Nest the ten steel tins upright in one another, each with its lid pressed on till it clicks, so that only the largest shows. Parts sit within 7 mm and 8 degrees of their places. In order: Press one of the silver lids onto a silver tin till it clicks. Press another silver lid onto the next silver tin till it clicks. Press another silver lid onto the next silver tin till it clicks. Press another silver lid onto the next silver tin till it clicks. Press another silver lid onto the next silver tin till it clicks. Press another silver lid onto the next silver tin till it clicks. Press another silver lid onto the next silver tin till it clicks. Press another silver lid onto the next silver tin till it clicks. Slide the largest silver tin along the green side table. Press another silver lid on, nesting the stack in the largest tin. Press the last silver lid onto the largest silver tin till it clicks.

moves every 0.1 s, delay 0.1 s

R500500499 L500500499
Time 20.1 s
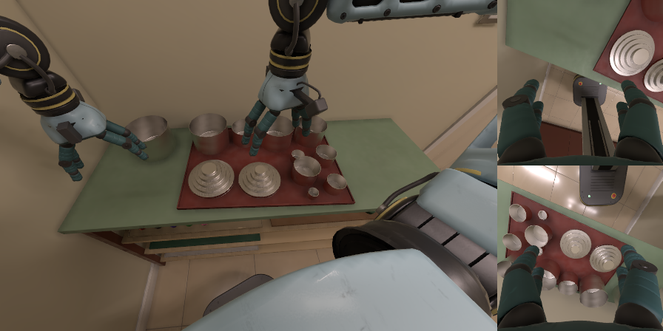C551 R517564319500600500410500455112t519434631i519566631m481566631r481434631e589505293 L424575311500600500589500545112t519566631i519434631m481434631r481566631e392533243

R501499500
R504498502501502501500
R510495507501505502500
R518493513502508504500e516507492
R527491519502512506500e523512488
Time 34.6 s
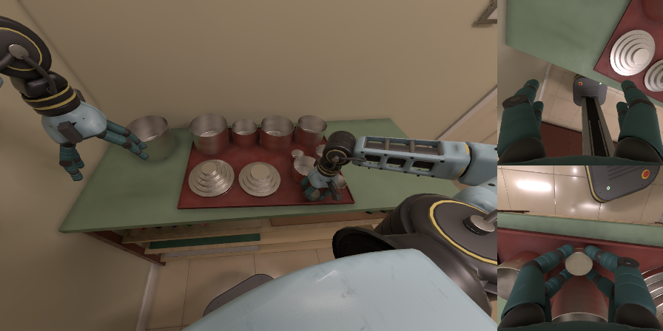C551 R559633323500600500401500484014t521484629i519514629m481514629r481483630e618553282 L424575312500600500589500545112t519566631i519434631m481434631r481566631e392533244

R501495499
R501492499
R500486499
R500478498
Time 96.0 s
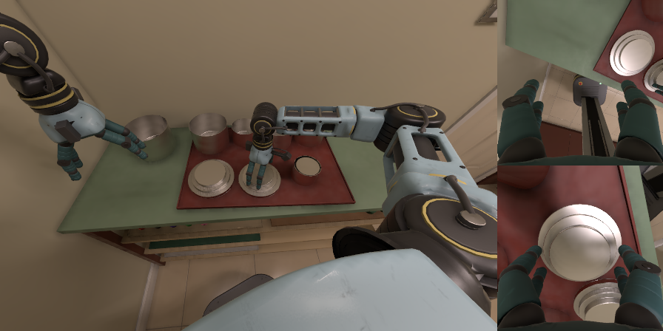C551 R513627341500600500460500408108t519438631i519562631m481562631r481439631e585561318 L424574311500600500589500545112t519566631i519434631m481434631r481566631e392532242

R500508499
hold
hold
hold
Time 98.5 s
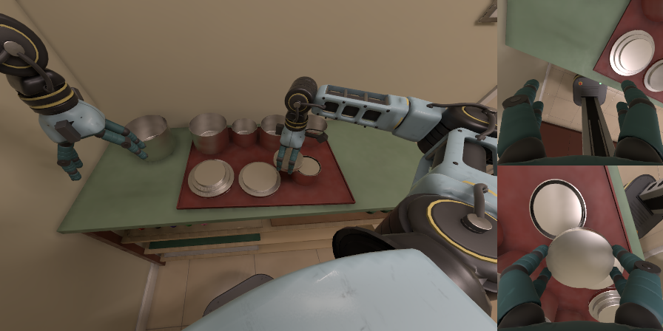C551 R541610344506600498460500408086t520449631i519551631m481552631r481449631e604554304 L424574311500600500589500545112t519566631i519434631m481434631r481566631e392532242

R537505503
R523510502499500497500
hold
R505505500
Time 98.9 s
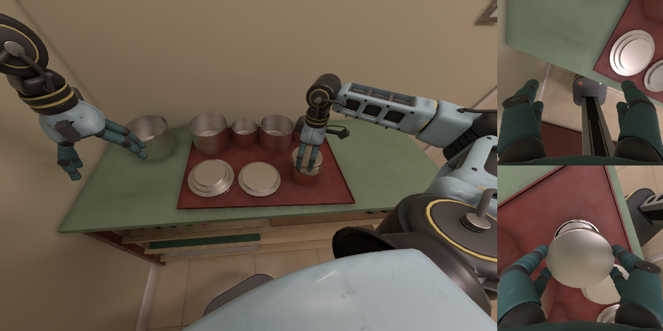C551 R553611346509600496460500408086t520449631i519551631m481552631r481449631e607553299 L424574311500600500589500545112t519566631i519434631m481434631r481566631e392532243

hold
hold
hold
hold
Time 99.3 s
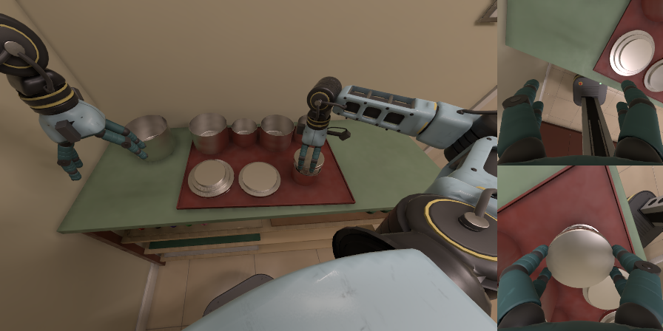C551 R554612346510599496460500408086t520449631i519551631m481552631r481449631e608553299 L424574311500600500589500545112t519566631i519434631m481434631r481566631e392532242

R499506498
R499513498
R499517498
R499516498
R499512499
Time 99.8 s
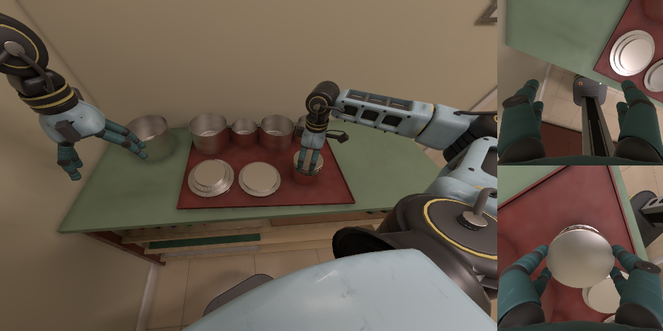C551 R554616346510599496460500408086t520449631i519551631m481552631r481449631e607554300 L424574311500600500589500545112t519566631i519434631m481434631r481566631e392532242

R500508499
R501504498
R502502497i501454493m501452493r501546493
R503500497i501454493m501452493r501546493
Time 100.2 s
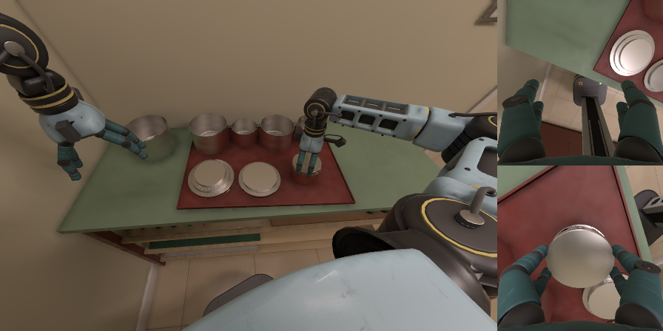C551 R554619346510599496460500408086t520449631i519551631m481552631r481449631e607554299 L424574311500600500589500545112t519566631i519434631m481434631r481566631e392532242

R504500497501500501500i501454493m501452493r501546493
R504500497502500503500i501454493m501452493r501546493
R504501497503500505500i501454493m501452493r501546493
R504502497503500507500i501454493m501452493r501546493
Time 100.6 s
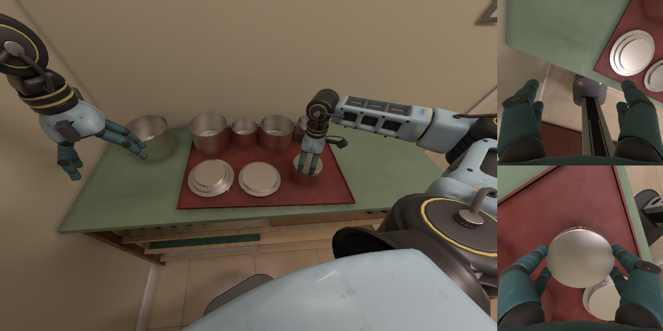C551 R555619345508600497460500408086t520449631i519551631m481552631r481449631e609554297 L424574311500600500589500545112t519566631i519434631m481434631r481566631e392532242

R503502497503500508500i501454493m501452493r501546493
R502503497i501454493m501452493r501546493
R501504498i501454493m501452493r501546493
Ri501454493m501452493r501546493
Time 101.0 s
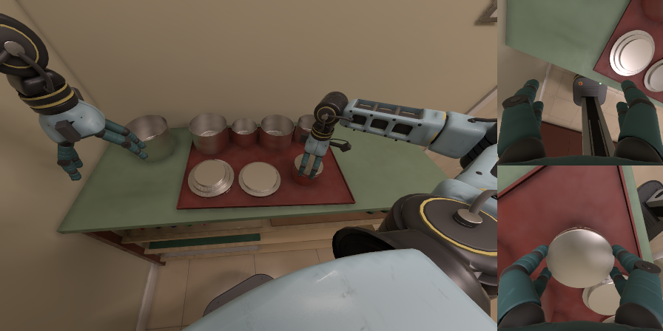C551 R556620345501600500460500408086t520449631i519551631m481552631r481449631e611553294 L424574311500600500589500545112t519566631i519434631m481434631r481566631e392532242

Ri502454493m501452493r501546493
Ri502454493m502452493r502546493
Ri502454493m502452493r502546493
Rt498531498i502454493m502452493r502546493
Ri502454493m502452493r502546493
R500501499i502454493m502452493r502546493
R500506499i502454493m502452493r502546493
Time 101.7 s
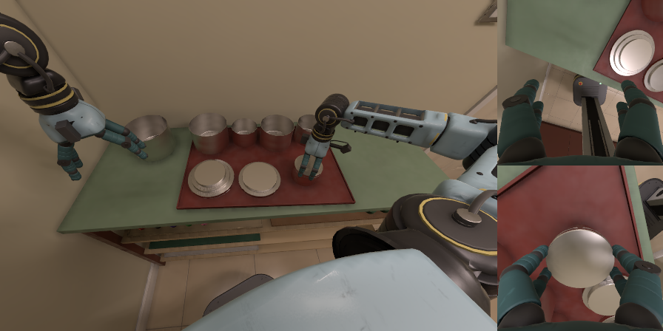C551 R556621345500600500460500408086t519449631i519551631m481553631r481449631e611553294 L424574311500600500589500545112t519566631i519434631m481434631r481566631e392532242

R500510498i502454493m502452493r502546493
R500511498i502454493m502452493r502546493
R500513498i502454494m502452494r502546494
R500514499
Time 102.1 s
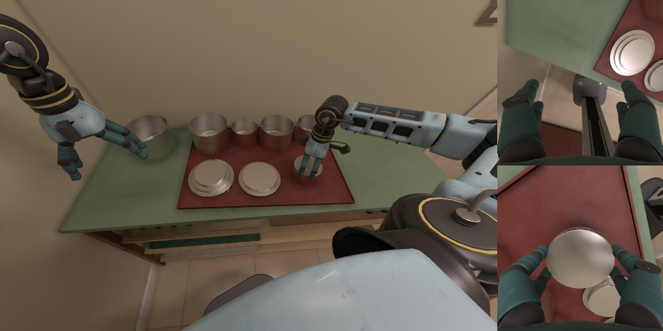C551 R556623345500600500460500408086t519449631i519551631m481552631r481449631e612553295 L424574311500600500589500545112t519566631i519434631m481434631r481566631e392532243

R500514499
hold
R500510499
R500506499
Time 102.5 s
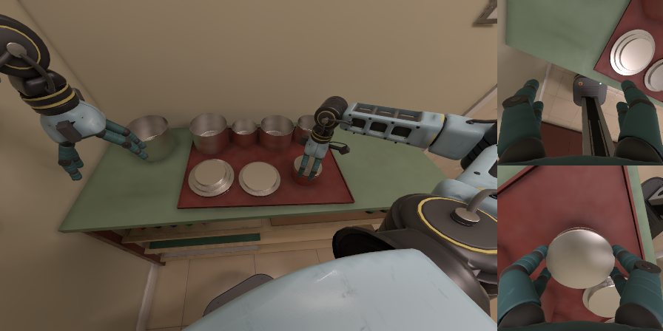C551 R556623346500600501460501408086t519449631i519551631m481552631r481449631e611553296 L424575312500600500589500545112t519566631i519434631m481434631r481566631e393532244

R500502499
R500499499
R500495499
R499492499
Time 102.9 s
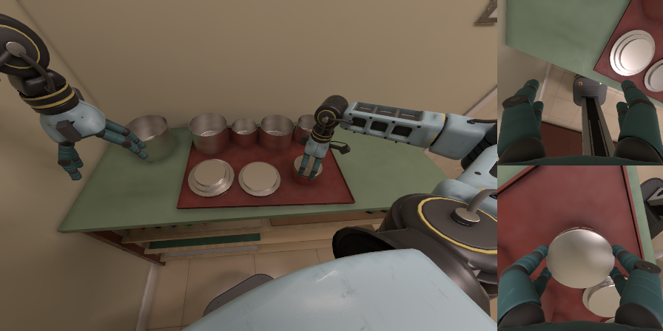C551 R556622345500600500460500408086t519449631i519551631m481553631r481449631e611553294 L424574312500600500589500545112t519566631i519434631m481434631r481566631e392532243

R498485499
R497475499
R493463502t499530498i500453493r500546493
R487453507501499500500
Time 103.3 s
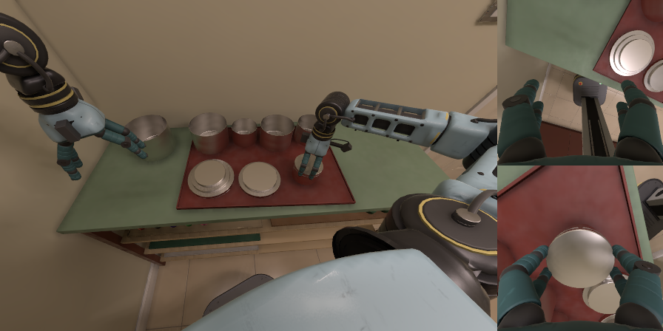C551 R555618345500600500460500408086t519449631i519551631m481553631r481449632e611552293 L424574311500600500589500545112t519566631i519434631m481434631r481566631e392532242

R478447514
R469447521500498500500e476498534
R460451527500498500500e467496541 Le501498501
R454459532500497500500
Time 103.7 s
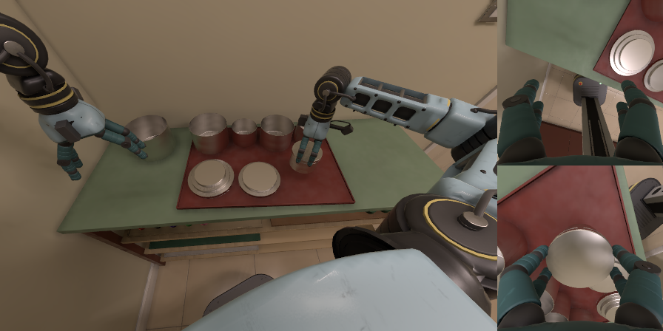C551 R549602350500600500461500408086t519449631i519551631m481553631r481449631e605552302 L424575311500600500589500545112t519566631i519434631m481434631r481566631e392532242

R449466535501497500500
R446474537501497500500
R444481538501497500500
R443487538501497500500
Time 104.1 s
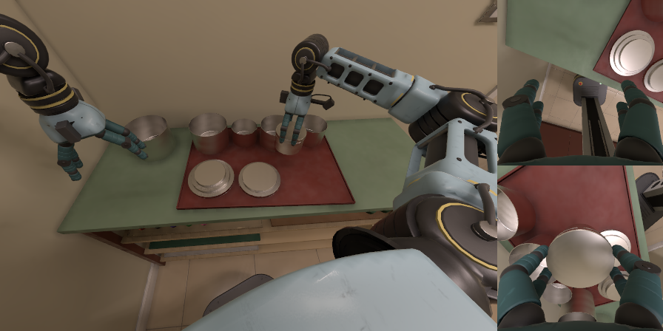C551 R533592362500600500464500407086t519449631i519551631m481553631r481449631e589551316 L424574311500600500589500545112t519566631i519434631m481434631r481566631e392531242

R442492539501497500500
R442497539501497500500
R446501537
R452505532502497500500
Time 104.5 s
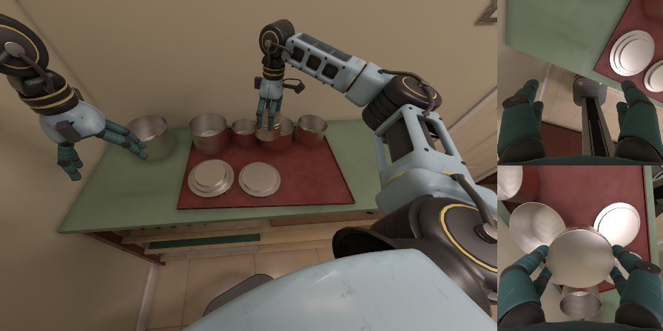C551 R515590375501600499467499405086t519449631i519551631m481553631r481449631e567549325 L424574311500600500589500545112t519566631i519434631m481434631r481566631e392531242

R463507525
R474509517
R485507510
hold
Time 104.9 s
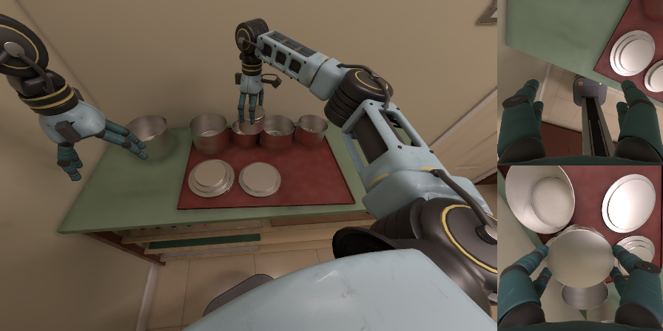C551 R503592383501600499469500405086t519449631i519551631m481553631r481449631e553549327 L424574311500600500589500545112t519566631i519434631m481434631r481566631e393531242

R498502501
hold
hold
hold
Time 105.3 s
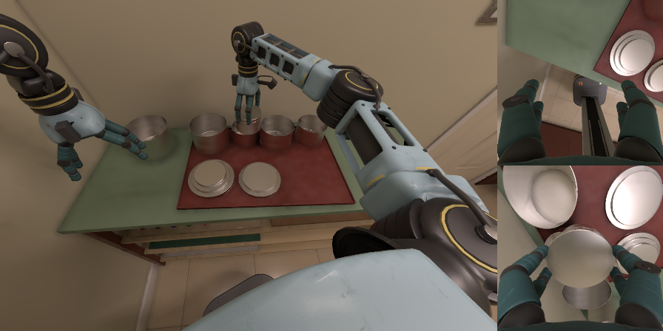C551 R502594384501600500469501405086t519449631i519551631m481553631r481449631e552549327 L424574311500600500589500545112t519566631i519434631m481434631r481566631e393531242

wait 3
R501498498
hold
hold
B503500500
B513500498
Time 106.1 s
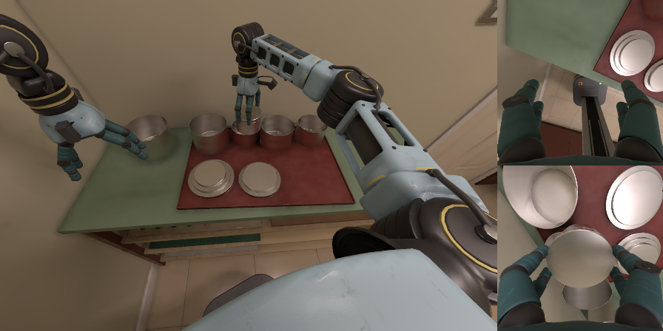C551 R502594384501600501469501405086t519449631i519551631m481553631r481449631e552549327 L424574311500600500589500545112t519566631i519434631m481434631r481566631e392531242

B525501496
B532501495
B531501496
B522501497
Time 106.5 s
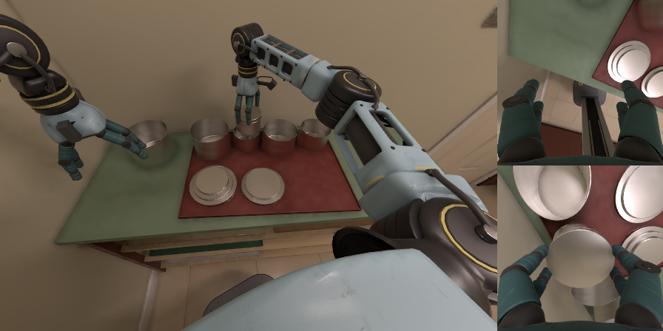C551 R502595384501600500469500405086t519449631i519551631m481553631r481449631e552549326 L424575311500600499589500545112t519566631i519434631m481434631r481566631e393531241

B510500499
hold
hold
hold
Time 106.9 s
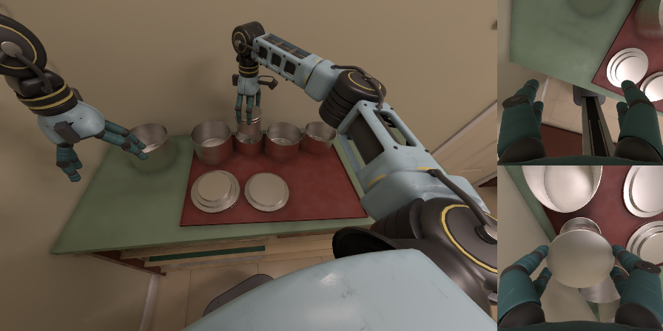C551 R502593384500600501469501405086t519449631i519551631m481553631r481449631e553549327 L425574310500600500589500545112t519566631i519434631m481434631r481566631e392531242

hold
hold
hold
hold
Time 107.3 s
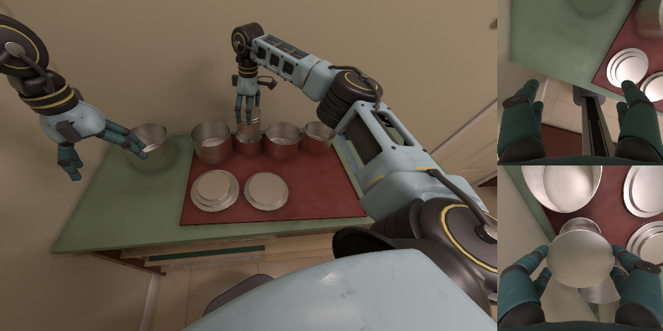C551 R502594384501600500469500405086t519449631i519551631m481553631r481449631e553549326 L424575311500600499589500545112t519566631i519434631m481434631r481566631e393531241

hold
hold
hold
hold
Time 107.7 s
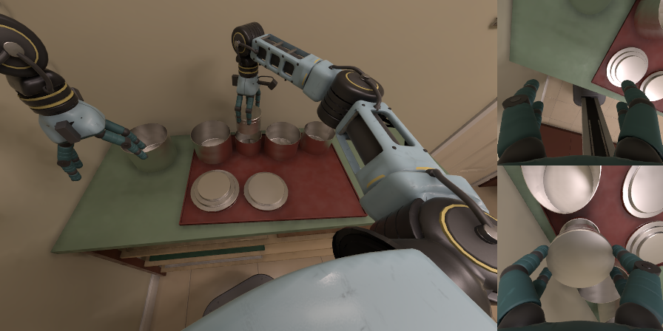C551 R502594384501600501469501405086t519449631i519551631m481553631r481449631e552549327 L424574311500600500589500545112t519566631i519434631m481434631r481566631e393531242

R500502499
R501506498500500500500
R501517498
R501528499
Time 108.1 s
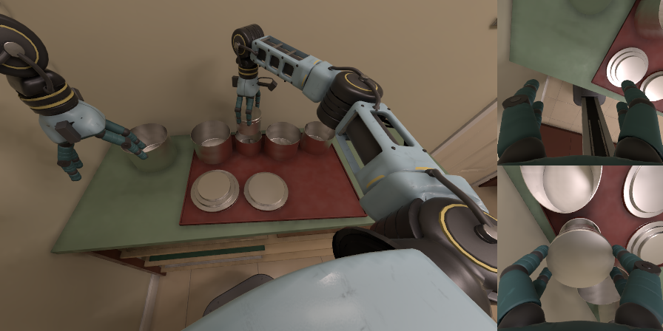C551 R502596384501600500469501405086t519449631i519551631m481553631r481449631e553550327 L424574311500600500589500545112t519566631i519434631m481434631r481566631e393531242

R500536499
R501539498
R501540498
R501538498
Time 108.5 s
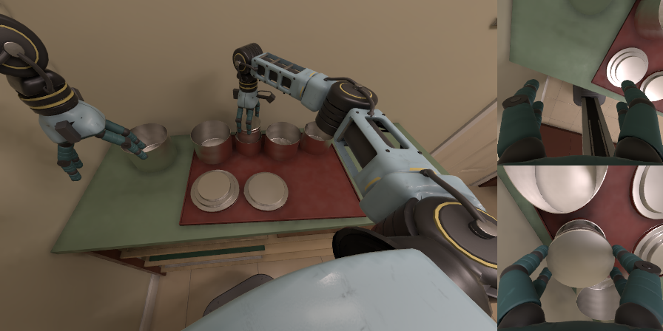C551 R502609384501600500469500405086t519449631i519551631m481553631r481449631e553555327 L424575311500600500589500545112t519566631i519434631m481434631r481566631e393531242

R500530498
R500519498
R500508498
hold
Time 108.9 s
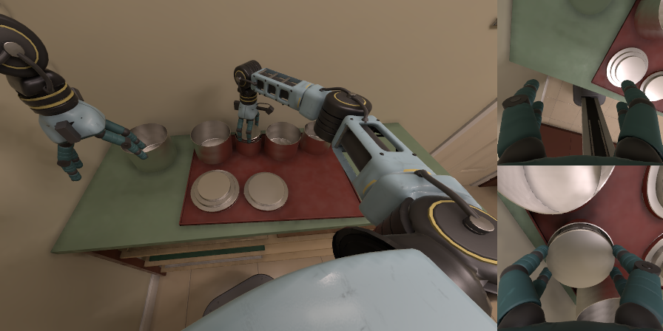C551 R502617384501600500469500405086t519449631i519551631m481553631r481449631e553559326 L424574311500600500589500545112t519566631i519434631m481434631r481566631e393531242

hold
R500498498
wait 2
R500499498t500515500i500476500m500475500r500524500
Rt500501500i500500501m500501500r500501500
Rt500498500i500502500m500502500r500498500
Rt500496500i500504500m500504500r500496500
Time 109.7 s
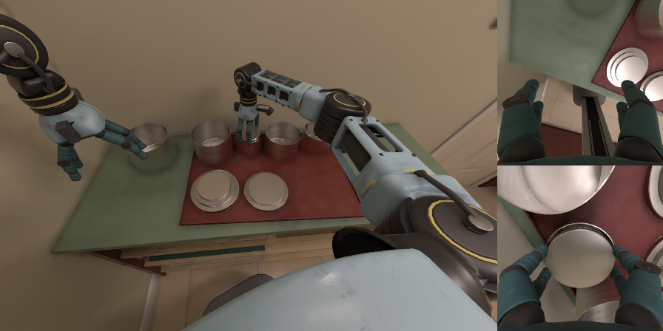C551 R502618384501600500469500405089t520448631i519554631m481555631r481448631e553559326 L424574311500600500589500545112t519566631i519434631m481434631r481566631e393531242

Rt499491500i500506500m500507500r500492500
Rt499493500m500504500r500494500
hold
hold
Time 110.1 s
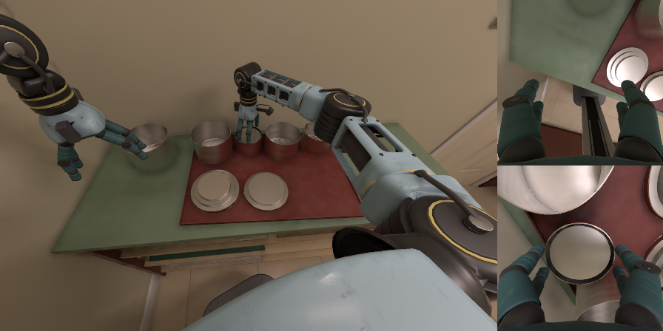C551 R502618384501600500469501405104t519440631i519560631m481560631r481441631e553559327 L424575311500600500589500545112t519566631i519434631m481434631r481566631e393531242

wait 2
R501489499t500491499i500509498m500510498r500490498
R500479497
R495468489
R489464477t500498499m500503499
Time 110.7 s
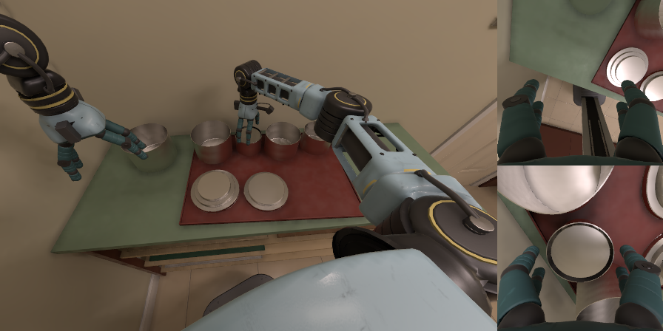C551 R502614384501600500469501405112t519432630i519567630m481568630r481433630e554557327 L424575311500600500589500545112t519566631i519434631m481434631r481566631e393531242

R481466463
R475473451
R471481443
R469489439
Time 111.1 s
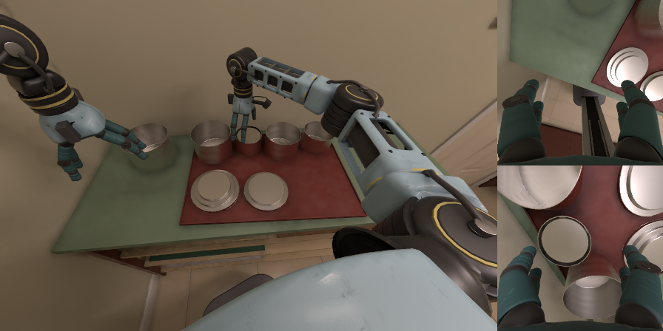C551 R496604373501600501469501405112t519431629i519569630m481569629r481431629e557555327 L424574311500600500589500545112t519566631i519434631m481434631r481566631e393531242

R468495437
R467501437
R467507437
R468513437
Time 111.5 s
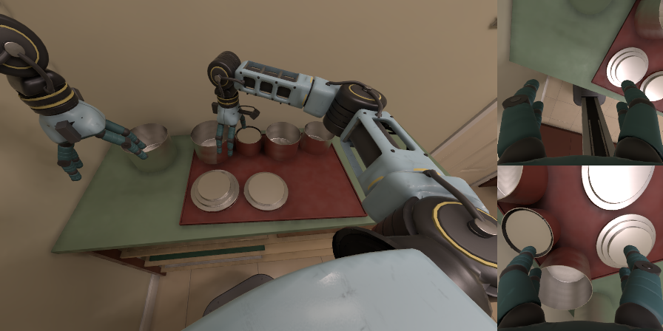C551 R487602357501600501469502405112t519431629i519569630m481569629r481431629e557555327 L424574311500600500589500545112t519566631i519434631m481434631r481566631e393531242

R469520439
R471527443
R477533454
R483534466
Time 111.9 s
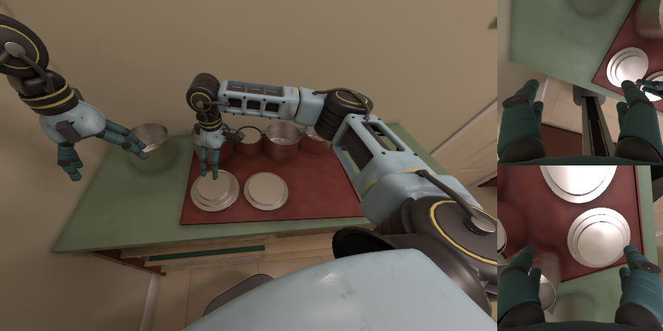C551 R476609336501600501469501405112t519431629i519569630m481569629r481431629e550560327 L424575311500600500589500545112t519566631i519434631m481434631r481566631e393531242

R490530479
R495524488
R498514494
R500507498
